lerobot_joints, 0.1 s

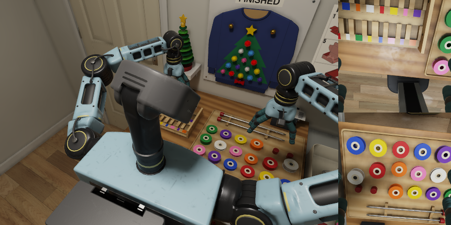R joints -17 125 36 115 127 -89 -50, 391 -270 284, 0 0 -100, 0 100 0, 112, tips 19 -66 131, 19 66 131, -19 66 131, -19 -66 131. L joints 116 29 -101 76 -68 97 -44, 529 147 269, 0 0 -100, 0 -100 0, 112, tips 19 66 131, 19 -66 131, -19 -66 131, -19 66 131. Torso joints 668. Base. Camera -172 -163 802, 67 33 -66, 41 -91 -4
{"right_j1.pos": -16.9, "right_j2.pos": 125.1, "right_j3.pos": 36.3, "right_j4.pos": 114.5, "right_j5.pos": 126.6, "right_j6.pos": -88.9, "right_j7.pos": -49.5, "right_grip.pos": 100, "right_thumb_x.pos": 18.6, "right_thumb_y.pos": -65.8, "right_thumb_z.pos": 131.2, "right_index_x.pos": 18.6, "right_index_y.pos": 65.7, "right_index_z.pos": 131.2, "right_middle_x.pos": -18.6, "right_middle_y.pos": 65.7, "right_middle_z.pos": 131.2, "right_ring_x.pos": -18.6, "right_ring_y.pos": -65.7, "right_ring_z.pos": 131.2, "left_j1.pos": 116.1, "left_j2.pos": 29.0, "left_j3.pos": -101.3, "left_j4.pos": 76.1, "left_j5.pos": -68.4, "left_j6.pos": 97.1, "left_j7.pos": -43.8, "left_grip.pos": 100, "left_thumb_x.pos": 18.6, "left_thumb_y.pos": 66.1, "left_thumb_z.pos": 131.0, "left_index_x.pos": 18.6, "left_index_y.pos": -66.1, "left_index_z.pos": 131.0, "left_middle_x.pos": -18.6, "left_middle_y.pos": -66.1, "left_middle_z.pos": 131.0, "left_ring_x.pos": -18.6, "left_ring_y.pos": 66.1, "left_ring_z.pos": 131.0, "t1.pos": 668.2, "forward.pos": 0.0, "left.pos": 0.0, "turn_left.pos": 0.0}

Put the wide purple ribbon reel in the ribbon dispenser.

{"right_j1.pos": -16.5, "right_j2.pos": 124.7, "right_j3.pos": 36.2, "right_j4.pos": 114.8, "right_j5.pos": 126.5, "right_j6.pos": -89.1, "right_j7.pos": -49.5, "right_grip.pos": 100, "right_thumb_x.pos": 18.6, "right_thumb_y.pos": -65.8, "right_thumb_z.pos": 131.2, "right_index_x.pos": 18.6, "right_index_y.pos": 65.7, "right_index_z.pos": 131.2, "right_middle_x.pos": -18.6, "right_middle_y.pos": 65.7, "right_middle_z.pos": 131.2, "right_ring_x.pos": -18.6, "right_ring_y.pos": -65.7, "right_ring_z.pos": 131.2, "left_j1.pos": 116.2, "left_j2.pos": 29.1, "left_j3.pos": -101.3, "left_j4.pos": 76.5, "left_j5.pos": -68.4, "left_j6.pos": 97.1, "left_j7.pos": -43.4, "left_grip.pos": 100, "left_thumb_x.pos": 18.6, "left_thumb_y.pos": 66.1, "left_thumb_z.pos": 131.0, "left_index_x.pos": 18.6, "left_index_y.pos": -66.1, "left_index_z.pos": 131.0, "left_middle_x.pos": -18.6, "left_middle_y.pos": -66.1, "left_middle_z.pos": 131.0, "left_ring_x.pos": -18.6, "left_ring_y.pos": 66.1, "left_ring_z.pos": 131.0, "t1.pos": 668.2, "forward.pos": 34.6, "left.pos": 35.9, "turn_left.pos": -3.2}
